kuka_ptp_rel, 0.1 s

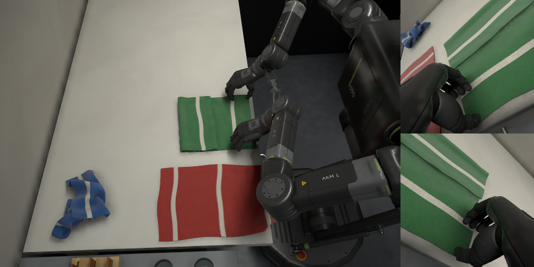R joints 45 76 -84 132 14 -57 81, 342 -288 819, 2 0 -100, 100 -1 2, 42, tips 14 18 125, 21 75 125, 4 75 125, -12 75 122, -28 78 109. L joints 64 4 -102 107 23 -97 105, 340 -85 821, 2 0 -100, -100 1 -2, 42, tips 15 -18 125, 21 -75 125, 4 -75 125, -13 -75 121, -28 -78 109. Torso joints 319. Base. Camera 483 540 1833, 2 -55 -84, -100 3 -4

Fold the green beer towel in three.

R: PTP_REL {A1 -0.08, A2 -0.05, A3 -0.03, A4 -0.13, A5 -0.11, A6 0.09, A7 0.05}
L: PTP_REL {A1 -0.11, A2 0.00, A3 -0.09, A4 -0.10, A5 -0.12, A6 0.09, A7 0.02}
